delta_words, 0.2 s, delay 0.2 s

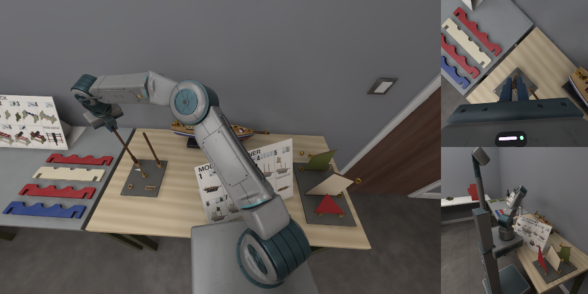R -447 504 512, -25 94 24, 69 0 73, 10. Base. Head -7 51. Camera 800, 0 78 63, 100 0 0

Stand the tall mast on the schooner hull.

R up 33 near 1 close 10 B500500500 E500499
